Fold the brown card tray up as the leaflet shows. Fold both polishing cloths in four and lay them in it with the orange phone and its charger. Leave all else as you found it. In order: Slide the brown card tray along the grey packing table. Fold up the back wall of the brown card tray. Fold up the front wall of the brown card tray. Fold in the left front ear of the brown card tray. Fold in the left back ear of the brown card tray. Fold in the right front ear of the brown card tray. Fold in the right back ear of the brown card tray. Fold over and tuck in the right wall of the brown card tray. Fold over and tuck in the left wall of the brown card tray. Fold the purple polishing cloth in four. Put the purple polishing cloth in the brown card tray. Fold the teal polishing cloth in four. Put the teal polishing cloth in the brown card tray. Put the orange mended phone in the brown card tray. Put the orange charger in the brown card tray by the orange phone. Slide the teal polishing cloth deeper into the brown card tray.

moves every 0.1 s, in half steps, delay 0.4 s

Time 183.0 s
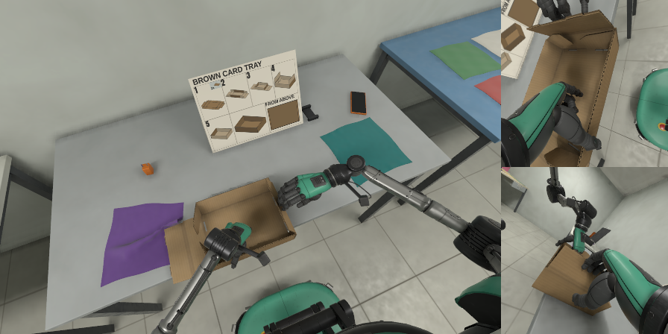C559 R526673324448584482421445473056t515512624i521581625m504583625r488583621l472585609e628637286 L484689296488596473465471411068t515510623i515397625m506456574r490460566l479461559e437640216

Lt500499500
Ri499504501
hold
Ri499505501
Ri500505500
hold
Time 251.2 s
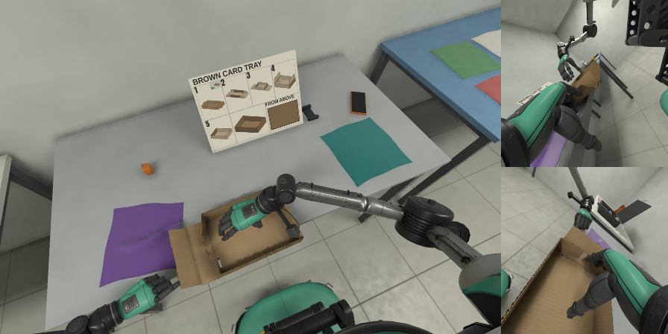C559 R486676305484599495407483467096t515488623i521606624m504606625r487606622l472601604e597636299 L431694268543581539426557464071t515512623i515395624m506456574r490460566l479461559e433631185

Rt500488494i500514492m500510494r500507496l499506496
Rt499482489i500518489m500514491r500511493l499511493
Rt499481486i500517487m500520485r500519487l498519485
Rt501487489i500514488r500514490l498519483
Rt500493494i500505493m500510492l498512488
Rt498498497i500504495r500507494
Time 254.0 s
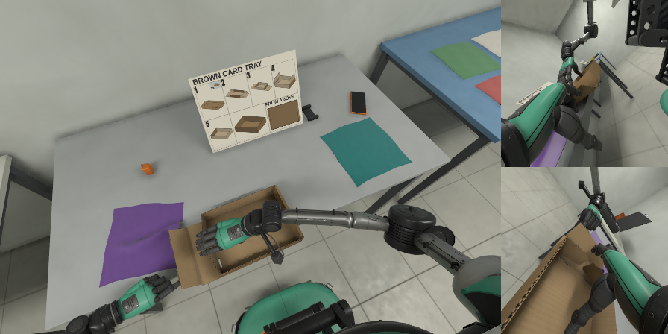C559 R473687299475595516410483460096t515464607i521630607m504630608r487631604l469625583e590641295 L431694268543581539426557464071t515512623i515395624m506456574r490460566l479461559e432631184

hold
Ri501499500
hold
hold
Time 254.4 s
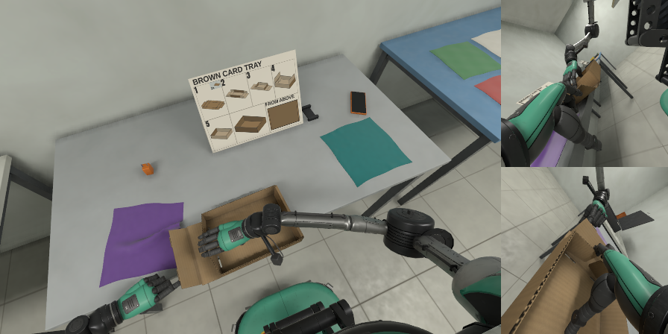C559 R474692299475595516410483460096t515464607i520630607m504630608r487631604l469625583e589642294 L431694268543581539426557464071t515512623i515395624m506456574r490460566l479461559e432631184

hold
R503498499
hold
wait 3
R500504500
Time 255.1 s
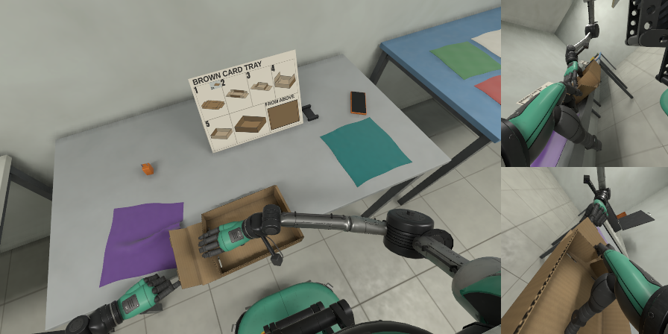C559 R474692299475595516410483461096t515464607i521629607m504630608r487631604l469625583e590642294 L431694268543581539426557464071t515512623i515395624m506456574r490460566l479461559e433631184

R500510500
R500516500
R500518500i500500501
R500516500
R502516501
hold
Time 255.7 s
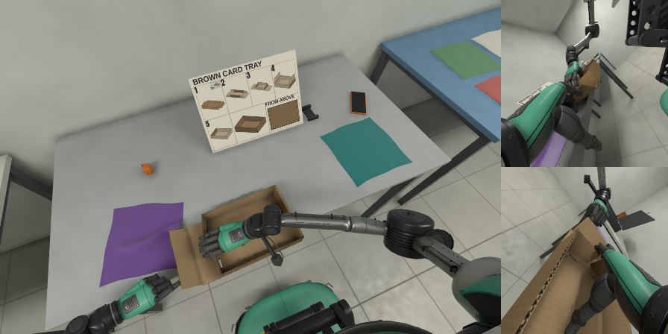C559 R474693299475595516410483461096t515464607i521629607m504630608r487631604l469625583e589642294 L431694268543581539426557464071t515512623i515395624m506456574r490460566l479461559e433631184

hold
Li500499500
hold
R503512499
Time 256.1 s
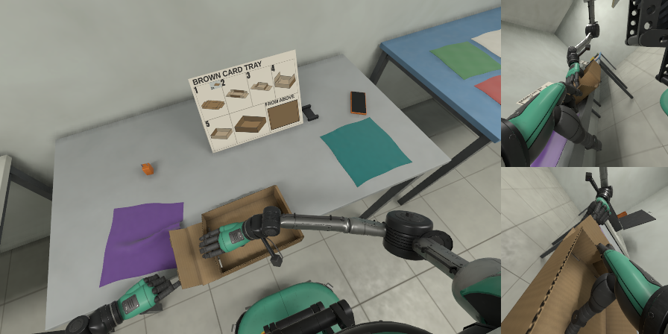C559 R474695299475595517410483461096t514463606i521631607m504630608r487631604l469625583e589642293 L431694268543581539426557464071t515512623i515395624m506456574r490460566l479461559e433631184

Rt501501501
hold
Rt502501501i501498501
hold
Rt502501502
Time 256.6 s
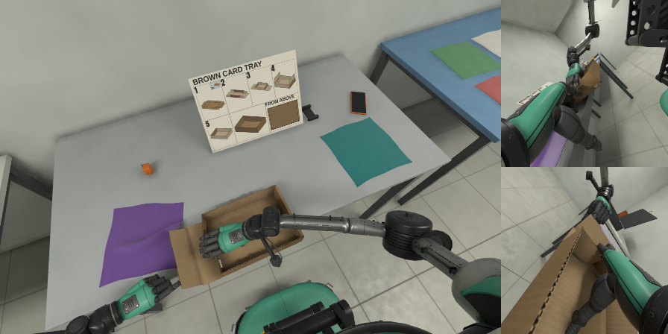C559 R473695299476596517409484461096t514463605i520630607m504630608r487631604l469625583e589643293 L431694268543581539426557464071t515512623i515396624m506456574r490460566l479461559e433631185

Ri502499501
hold
Rt503501502
hold
Rt503502502
Ri501499502
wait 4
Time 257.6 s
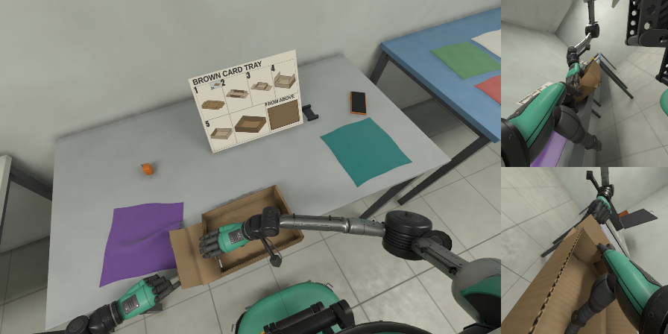C559 R473695299476596517409484461096t515463606i521630607m504630608r487631604l469625583e589642293 L431694268543581539426557464071t515512623i515396624m506456574r490460566l479461559e433631184

hold
hold
Ri502498501
hold
Ri502498500
Ri501499500
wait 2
Rt503503502
R502512501497500503500i501500500
R503510503494502504500i500501500
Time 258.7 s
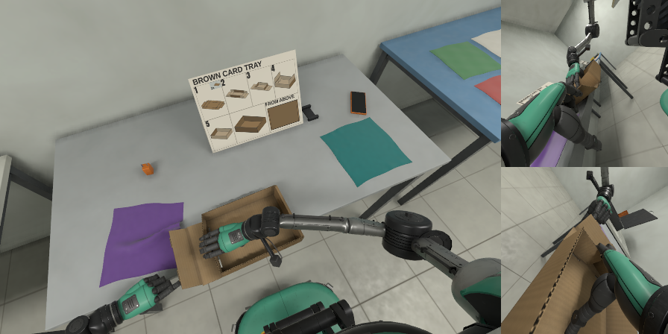C559 R474695299476596517409484461096t515463606i522629607m504630608r487631604l469625583e589642293 L431694268543581539426557464071t515512623i515396624m506456574r490460566l479461559e433631184

R503508503492504505500t503503503
R502508505492506505500
R502508505491506507500
R502508505489504507500
R502508505489504507500t502505505i499497503m500497503r500497503l501498503
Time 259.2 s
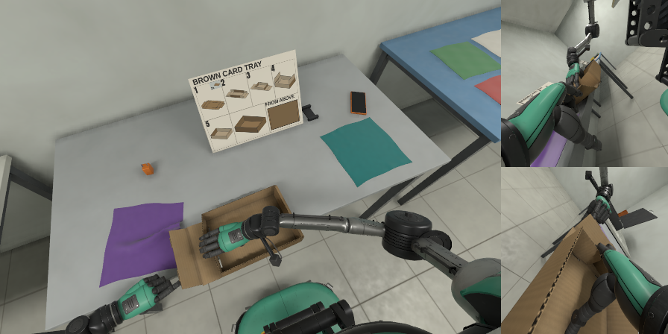C559 R473695300476596515409483462096t515463605i522630607m504630608r487631604l469625583e589643293 L431694268543581539426557464071t515512623i515396624m506456574r490460566l479461559e433631184

R505510504t501508506i499496503m500497501
Rt501515511i499491505m500495502
R508512501t501520513i500489505m500494502
Rt501516511i500493503m500497502r500495504l501496504
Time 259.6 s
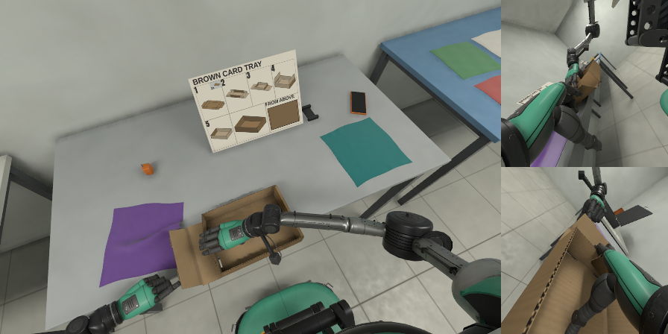C559 R473695300475596511408480466096t515463605i522629608m504630609r487631605l469625584e589643293 L431694268543581539426557464071t515512623i515396624m506456574r490460566l479461559e432631184

R506512500t501511508i500499501m500500501
R506512502
R506512502497498508500t502505504i500504499r500499500l499502499 Li500497499
Rt502503503r500498502 Li500498499
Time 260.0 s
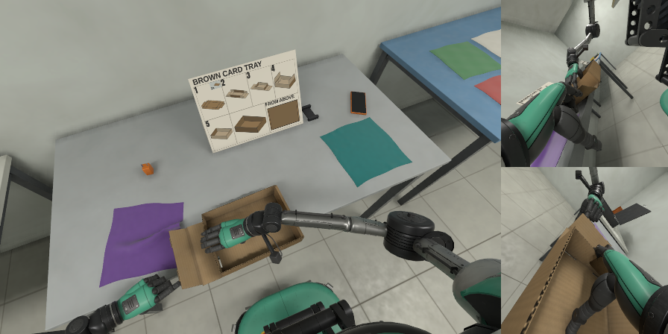C559 R474694301475596511408480468096t514468609i521618613m504624611r487628608l470622587e590643293 L431693268543581539426557464071t515512623i515396624m506456574r490460566l479461559e433631185

R506514500l500501499
R506512500495498507500t501505504m500500501l501499501
R508512501t501506504i500499501m500499501l501499501
R508512503t502507504i500498501m500498501r500498501l500499501
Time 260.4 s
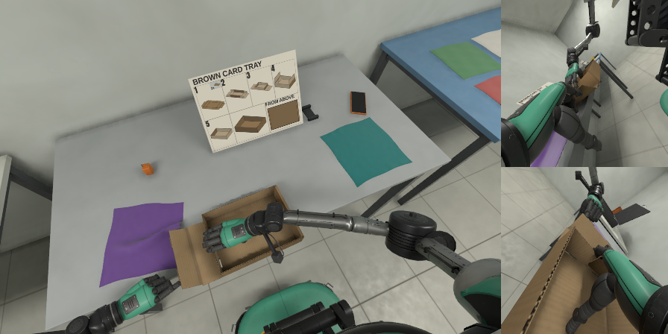C559 R475694301475596511408479467096t514469610i521622613m504625612r487624610l470621588e591643293 L431694268543581539426557464072t515512623i515395624m506456574r490460566l479461559e433631184

R508512503497500508500t502508505i500497502m500498501r500498501l500499501
R508512503t502508505i500497501m500498501l500499501
R510512502495498507500t501509505i500497501l500499501
R508512501495498507500t502510505i500497501m500498501r500499501l500499501
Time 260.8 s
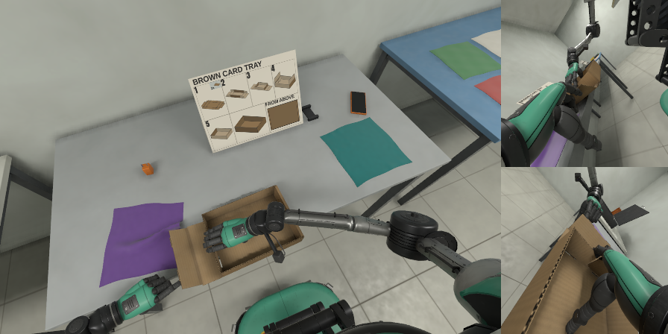C559 R476693301474596510408479467096t513470612i521622613m504624613r488622612l471619590e592643293 L431694268543581539426557464072t515512623i515394623m506456574r490460566l479461559e432631184

Rt502511505i500497502m500497501r500498501l500499501
R502516501t502512506i500496503m500496502l500499501
Rt502514506i500496503m500497502l500499501 Li500501500
Rt502515507i500495503m500497503r500498502l500499501 Li500502500
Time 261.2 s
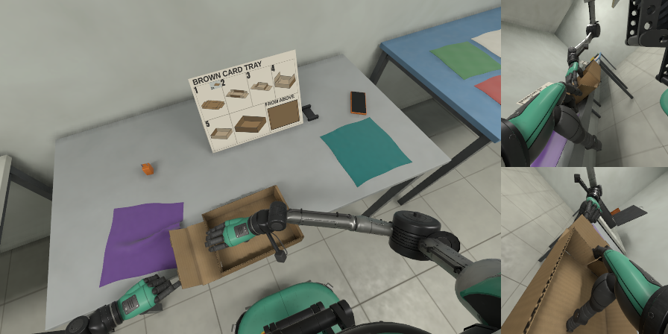C559 R477692301473596510408478468096t513474614i520618614m504622614r488620613l472617593e593643294 L431693268543581539426557464072t515512623i515394623m506456574r490460566l479461559e433631184

Rt502517507i500495502m500497502r500497502l500499501 Li500501500
Rt502519507i500495502m500497502r500497502 Li500499500
Rt502520507i500496502m500497501r500497502l500499501 Li500498500
Rt502521507i500496502m500497501r500502499 Li500498500
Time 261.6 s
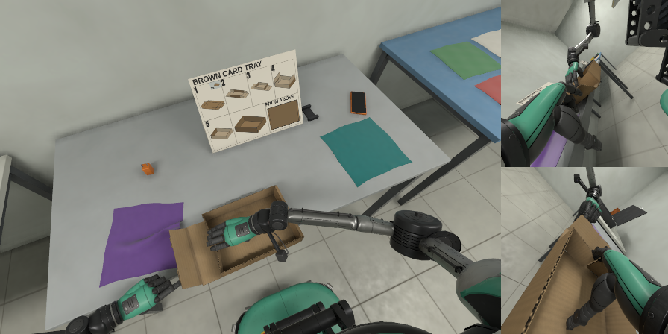C559 R477692302473596510408478468096t514475615i520614618m504618616r488619614l472616594e594642294 L431693268543581539426557464071t515512623i515396624m506456574r490460566l479461559e433631185

Rt502523508i500496502m500497502
Rt501521507
Rt501517506i500501500m500500501
Rt500512504i501503499r500493504 L499502502
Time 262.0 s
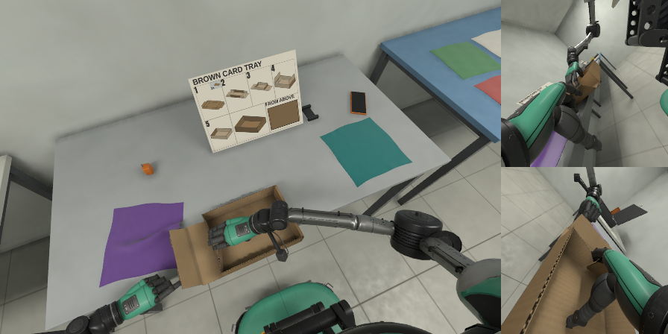C559 R478692302474596511408479468096t514476616i520609620m504614618r488616616l472615595e594642294 L431693268543581539426557464072t515512623i515395624m506456574r490460566l479461559e433631185

Rt500508502i501506498m500503499r500500499l500501499 L507500505500498500500
R496524494t500505502i501506498m500503499r500501499 L515500506500496500500
Rt500504501i500506498m500503499 L521500508e501492485
R496526494t500503501 L521500508500496500500
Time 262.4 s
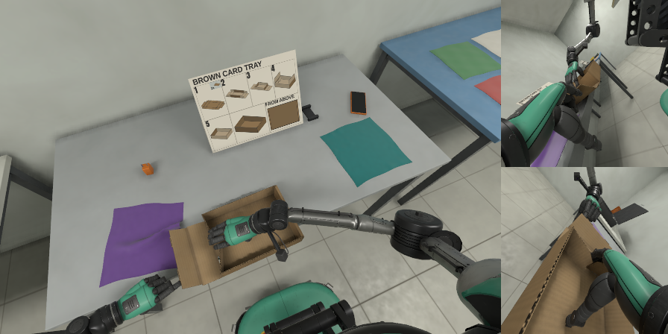C559 R478692302475596511407480468096t515477617i521609620m504613619r488616616l472614595e593642294 L431693268543581539426557464072t515512623i515394624m506456574r490460566l479461559e433631184

R497526497t500502500m500502500 L519500507
Ri500501499 L519500507500498500500
Rt500502500i500501499 L518500509
L518500509
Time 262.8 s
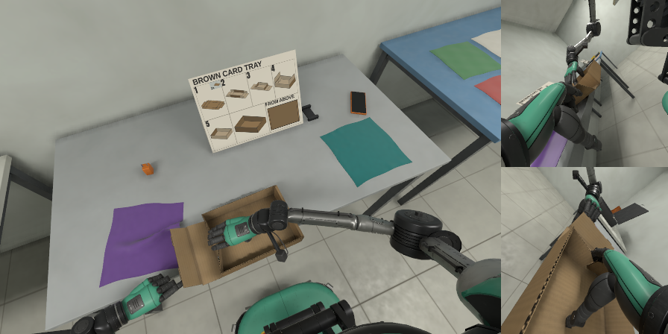C559 R478692302475596511407480468096t515476617i521615618m504616618r488619614l472614595e593642294 L435693269542581541426557463071t515512623i515395624m506456574r490460566l479461559e433630182

Rt500501501i500501500 L515500510i501497499
L515500510
Rt500502501 L517500511i501496498
L520500510i501495498
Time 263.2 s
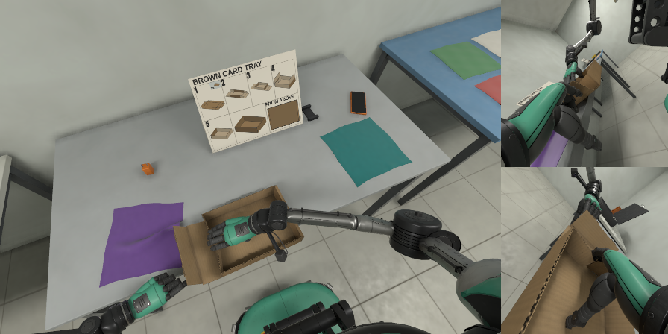C559 R477692302475596511408479468096t515476616i521616617m504618619r488619614l472614595e593642294 L439693270542581541427557462071t515512623i515396624m506456574r490460566l479461559e434630180

R503524499t501504502i500498501m500499501r500492505l499500500 L520502510i501494498
L522502510i501492497
Rr500496503 L522502510i501491497
Rl500499500 L522504510
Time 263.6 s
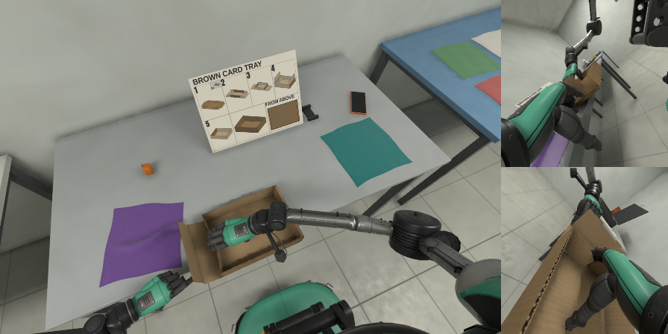C559 R477692302474596511408479468096t514474616i521617617m504618619r488619614l472615595e593642294 L441692271542581541427557462069t515512623i515399625m506456574r490460566l479461559e434630179

Rr500499500 L521506512
Rr500499500l500496503 L519508511i503501501e498496499
Rt502503501i500502499m500501499r500506496l500504497 L512508507i503505502
Li503508504
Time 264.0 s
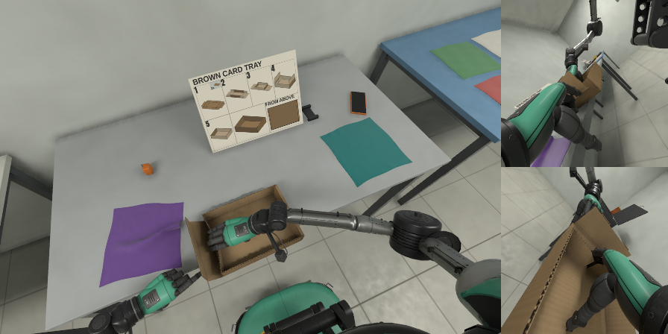C559 R477692302474596511408479468096t513473615i521616618m504617619r488613618l472613596e593642294 L445692272542580542428558463074t515512623i514389621m506456574r490460566l479461559e435631179

Li504511505
Li504513506
Li504515507
Li504517507
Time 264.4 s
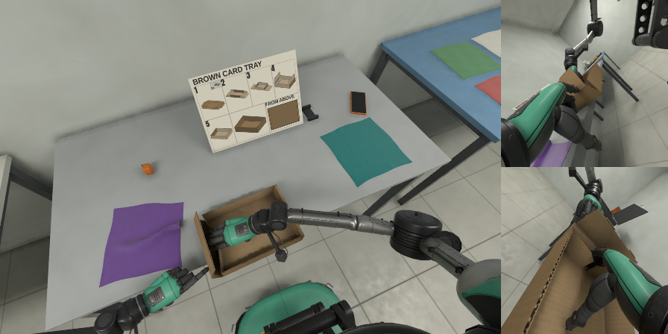C559 R477692302474596511408479468096t513474616i521617617m504618619r488617616l472613596e593642294 L448691273543580542428558463077t515512623i514384619m506456574r490460566l479461559e435630179

Li504517507
L503514503496500505500i504517506
L503514503i504516506
Li504517506
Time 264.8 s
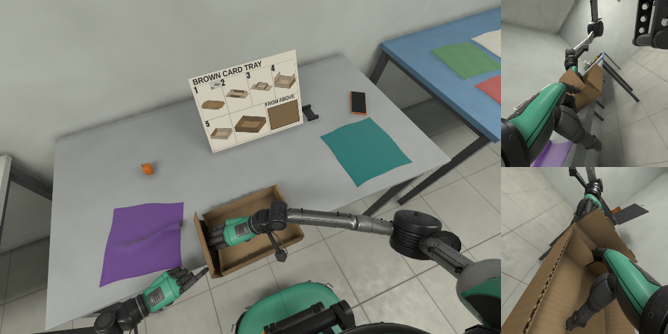C559 R477692302475596511408479468096t513474616i521618617m504618619r488619614l472615594e593642294 L447691273543580542428559463075t515512623i514388621m506456574r490460566l479461559e435630179

Li504518506
R501522496493496512500
R503518497492496516500 Li505516505
R505516498490496520500
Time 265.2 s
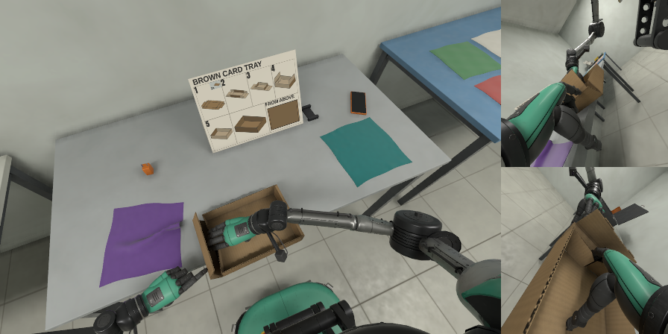C559 R477692302475596511408479468096t513474616i521618617m504618619r488619614l472615594e593642294 L447691273544579543429560463073t515512623i514391622m506456574r490460566l479461559e435631179

R507516498492496523500
R507516498492496523500
R507516498490496520500t502503501i500498501m500499501r500499500
R507518498490494522500t502508503i500496502m500498501
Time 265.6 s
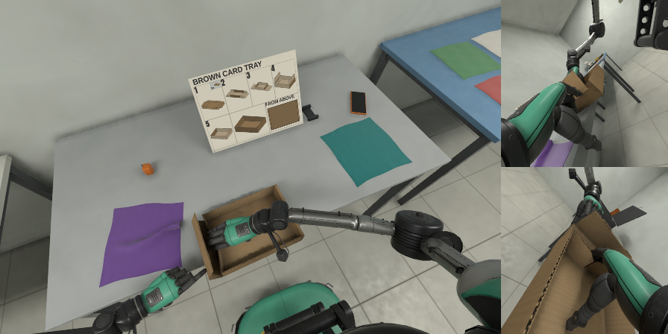C559 R478691302470595509409474467096t513474616i521618617m504618619r488619614l472615594e595642294 L447690273544579543429560463071t515512623i515395624m506456574r490460566l479461559e435631179

R509516499490494522500t503512505i500494503m500496501r500498501l500499500
R511516500489494524500t503517507i500493503m500496501 Li504513504
R510516502489496524500t503517507i500494503m500496501l500499501
R508518501490496520500t503529508i500489503m500494501r500497501l499496503
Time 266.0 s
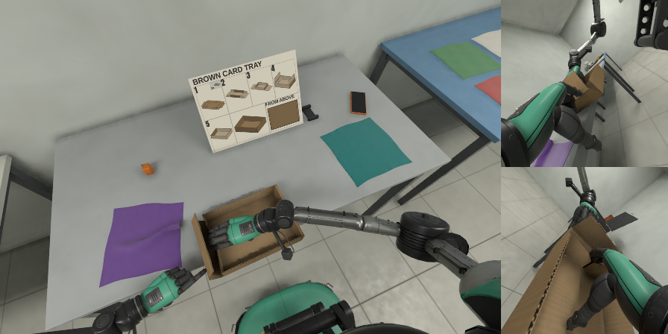C559 R478690301463593507412467467096t512474615i521616618m504617619r488618614l472615594e598643293 L447690273544579543429560463071t515512623i515395624m506456574r490460566l479461559e435631179

R506522500t502530508i500490503e508516479
R504526500486498510500m500496501l499500500
R500526500t501524506i500494502m500495503l500499501 Li505511503
R498526499484500509500t501527506i500493503m500494504
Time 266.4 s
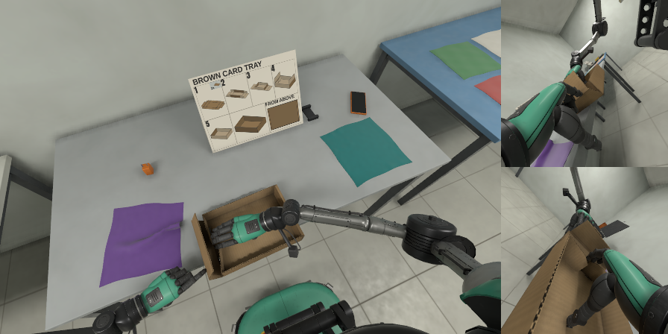C559 R480688302455589505416459465096t514479618i521608622m504612620r488617615l473612597e602643292 L447690273544579543429560463071t515512623i515396624m506456574r490460566l479461559e435631179

R497526497484500509500t502527505i500493503m500494503l500499500
R497526497t502528505i500491504m500491503l500495503 Li505508502
R497526497489498507500t504526504i500491503l500495503 Li505506502
R499522497t506519502i500492502m500495501l499497502 Li505505501
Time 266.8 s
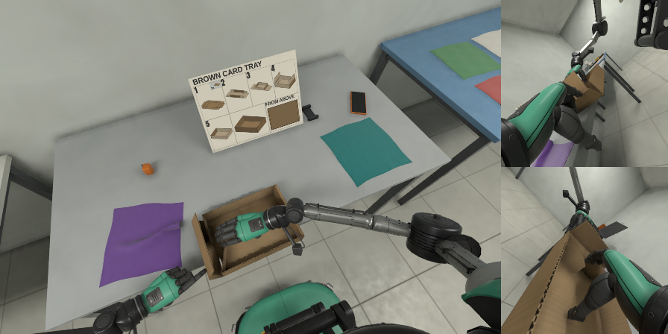C559 R482688303455589504416459466096t513489622i520599624m504605623r488615616l472610599e603642292 L447690273544579543429560463070t515512623i515398625m506456574r490460566l479461559e435631179

R501520498492498504500t506518498i500487499m500491499l499497502 Li504504501
R503518499493498502500t506510498i500492498m500493499l499497501 Li503502500
R503514499t505504498i500488497m500484499r500501500l500498501 Li502500500
R504510501496500499500t503497499i501494498m500489500l500501500 Li502498499
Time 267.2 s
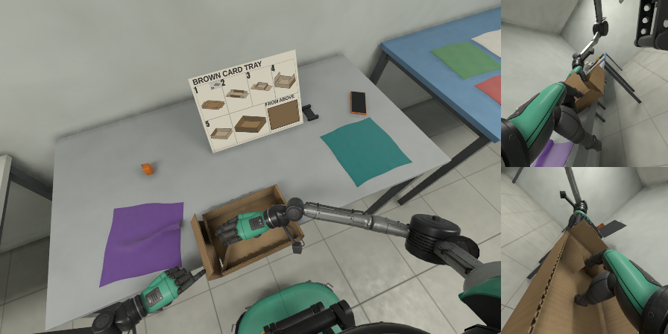C559 R482689303454589500416457468060t510519627i520589628m504597626r488615616l473602604e603644291 L447690273544579543429560463069t515512623i516400625m506456574r490460566l479461559e435631179

R504508501t501475502i501514500m500508500r500502500l500507496 Li501497498
R504508501497500497500t501475503i500516501m500513501r500498501l500504497 Li501496498
R506510502t501476502i500512500m500509500r500487504l500498501 Li501495498
R508516501498500495500t501480500i500501499m500499500r499482505l500492504 Li500494497
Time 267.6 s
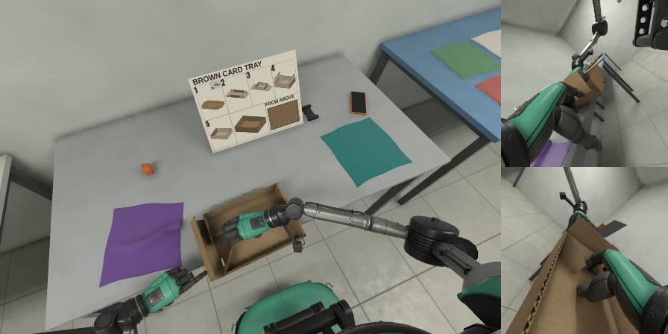C559 R483691303455589497416456469033t514532623i520576626m504582625r488615616l472600605e603644290 L447691273544579542428559463069t515512623i519399626m506456574r490460566l479461559e435631179

R509518503498500493500t501481500m500496500r499482504l500491504 Li499493497
R508520503t501478499i500499499m500497500r500485502 Li499492496
R509520503498500495500t501475499 Li498492496
R510520502498500495500t501471499 Li498492496
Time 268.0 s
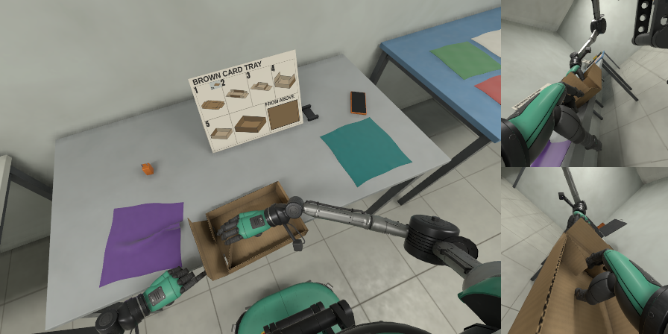C559 R483690304456590496415457470054t514523624i521591626m504592626r488605620l473597606e603644291 L447692273542581541428558462070t515512623i518398625m506456574r490460566l479461559e435630179

R509522503498500493500t501475500r500499500l500499501 Li498492496
R509524503t501491501i500495500m500494500r500495500l500493501 Li498493496
R511526504498500493500t501495501m500490500l500493501
R512526502498500493500t500495501i500494500m500495500r500495500l499497500
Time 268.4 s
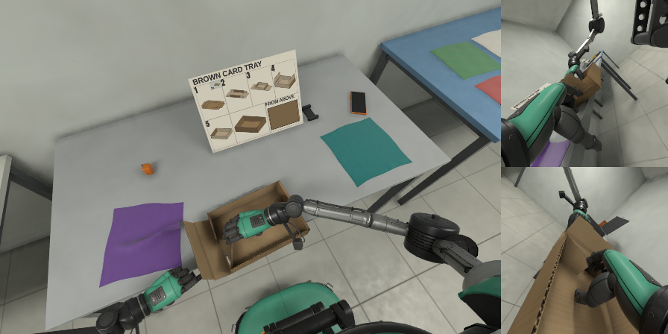C559 R484691304459591495414459470055t514520623i521590625m504590626r488590621l473592608e603643292 L448692273542581541427557462072t515512623i516394624m506456574r490460566l479461559e435630179

R508522501498500495500i500495500m500495500r500495500l499502499
R506522500498500495500i500495500r500495500l499504498
R506522500498500495500t501498501m500497499r500493500l499500498 Li500495497
R506522500498500493500t501508499i500490499m500494498r500498500
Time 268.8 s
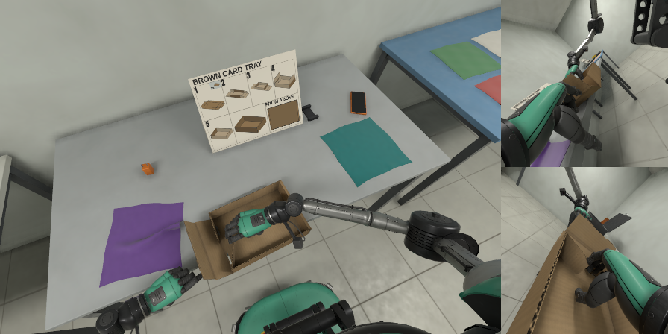C559 R486692305463593495412463471043t515526622i521584625m504582626r488585621l474582611e602642293 L448692273542581541427557462073t515512623i515392623m506456574r490460566l479461559e435630179

R508522501498500493500t502512499i500489499m500494499r500496500l499496498
R504518500t503522493i500483497m500490498r500495500l499495499
R503514499500500496500t504526489i500481496m500488498r500493500l500493500 Li501496498
R503510499500500496500t503521490i500483496m500488498r500493500l500493500
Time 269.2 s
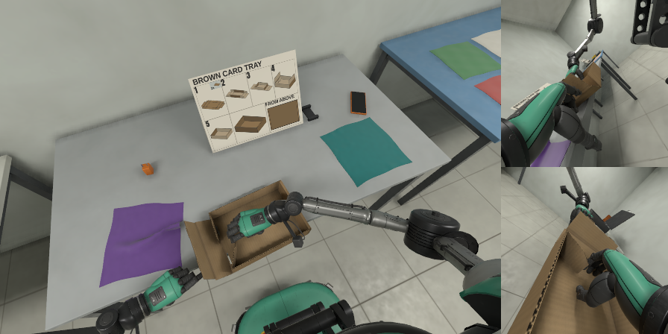C559 R487693305466594494410466471033t515531621i521579625m504578625r488579622l473581610e602641294 L448692273542581541427557462073t515512623i514392623m506456574r490460566l479461559e435630179

R503502503500500496500t501506499i500491498m500492499 Li500499500
R508504503498500493500t497470511i500509503m500505503 Li500502501
R508506503498500493500i500510503m500507503
Ri500511503
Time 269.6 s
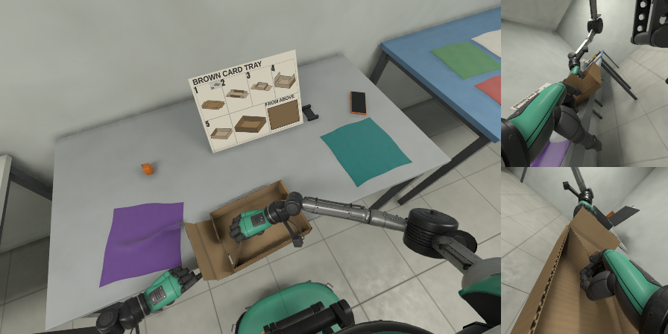C559 R487695305470595494409469471000t518555613i521562622m504565622r488572622l473574609e602641294 L447693274542581541427557462073t515512623i515392623m506456574r490460566l479461559e435630179

R500502500500500500500t498475506i500504501
Rt497473506i500499500 Li500501500
Rt497472505i500497499
Rt497473504
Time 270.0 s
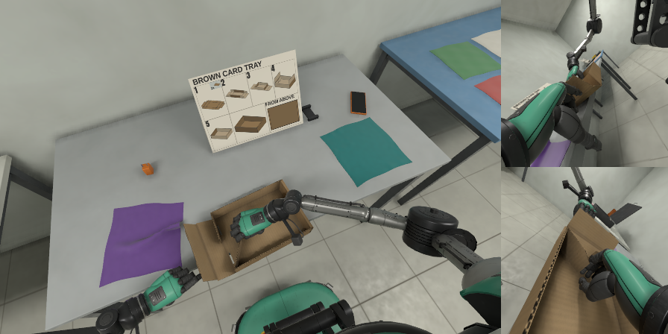C559 R488694305472596493408471472012t517543619i521571626m504569625r488570622l473572609e601640295 L448692273542581541427557462072t515512623i515394623m506456574r490460566l479461559e435630179

Rt497473504
Rt498473503
Rt498473502 L499500502
Rt498473502
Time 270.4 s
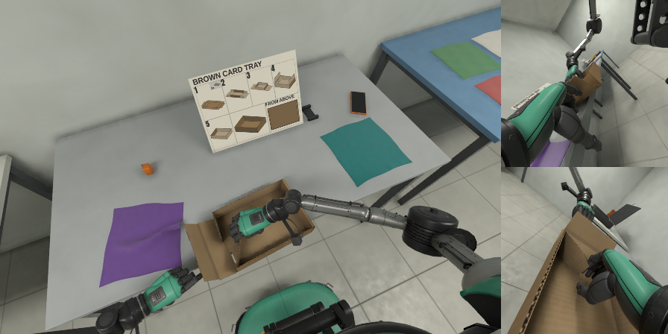C559 R487693305471595493409470472023t516532622i521570625m504569625r488570622l473572609e601640295 L448692273542581541427557462072t515512623i515395624m506456574r490460566l479461559e435630179

R508520503
Rt497475502
hold
Rt497476501
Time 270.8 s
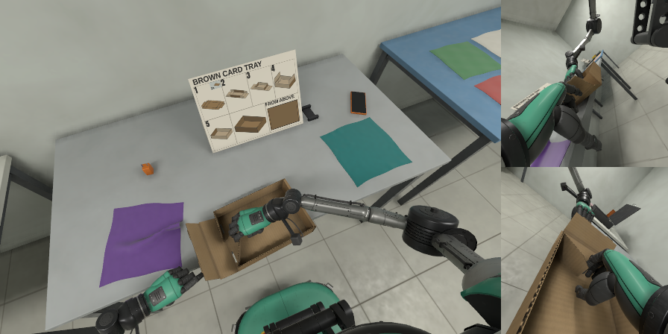C559 R487692305471596493409471472029t516526624i521570625m504569625r488570622l473572609e601640295 L448692273542581541427557462072t515512623i515395623m506456574r490460566l479461559e435630179

hold
hold
hold
Rt496475500
hold
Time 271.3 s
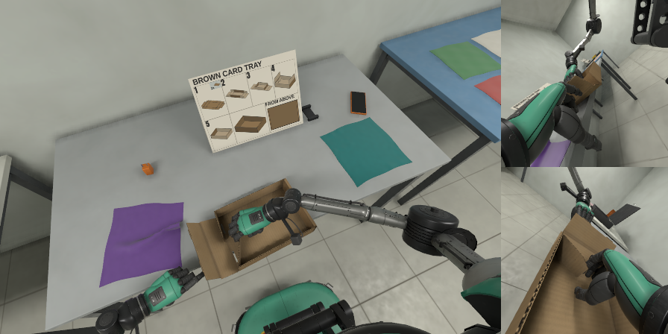C559 R487692305472596493409471472030t515525624i521570625m504569625r488570622l473572609e601640296 L448692273542581541427557462072t515512623i515395623m506456574r490460566l479461559e435630179

hold
hold
hold
Rt496476501
hold
hold
hold
Rt495477500
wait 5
Rt496478500
hold
hold
hold
R508526503
R507530505
R507534505
R507536505t495479502
R507540505
R505542504 L499502504
R506542502 L504504506498498499500
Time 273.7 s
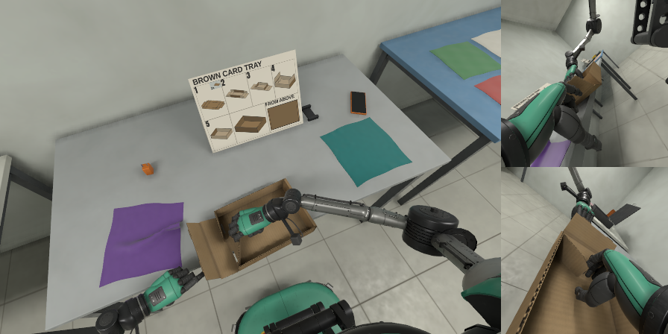C559 R487692305472596493409471472030t516525623i521570625m504569625r488570622l473572609e601640295 L448692273542581541427557462072t515512623i515395623m506456574r490460566l479461559e435630179

R504542501t493476502 L507506509
Rt492476502 L509508510497498497500
L511508510497498497500
Rt491475502 L511510510496496499500
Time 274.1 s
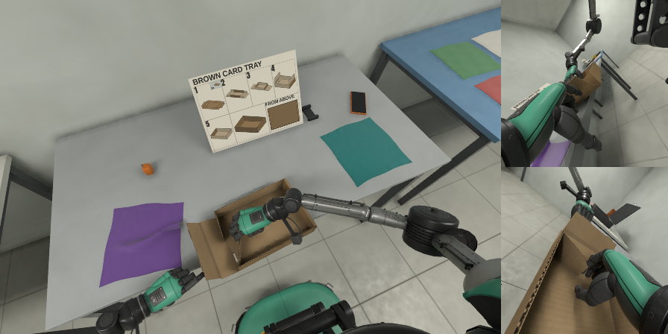C559 R487692306472596493408471472027t517527623i521570625m504569625r488570622l473572609e601640296 L448692273541581541427557462072t515512623i515395623m506456574r490460566l479461559e435630179

Rt490475502 L511508510496496499500
L511504510
L514500514i500499500
Rt489475502 L515498516
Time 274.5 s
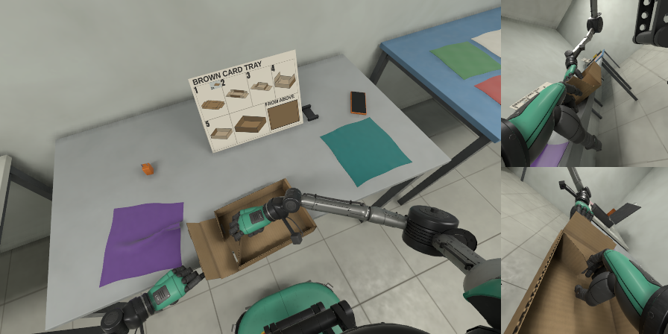C559 R487692306472596493408471472027t518528623i521570625m504569625r488570622l473572609e600640296 L451694274542581541428557460072t515512623i515395623m506456574r490460566l479461559e436632179

L519502518
L521504518
L521506518
Rt490477501 L521506518i501507502
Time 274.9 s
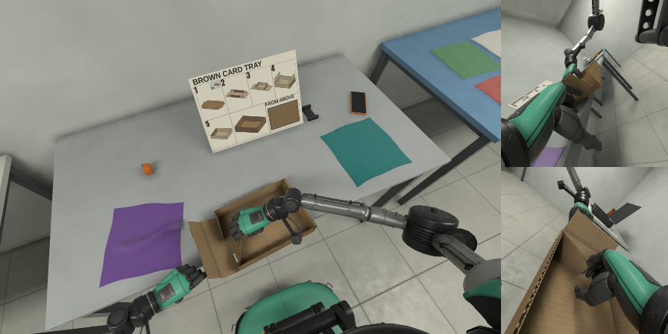C559 R487692306472596493408472472028t517527623i521570625m504569625r488570622l473572609e600640296 L453693276542581541429557458072t515512623i515394624m506456574r490460566l479461559e436632179

L519508518i501510504
Rt489476501 L517508517i501513505
L515508516i501517506
L516508514i501519507e494496504
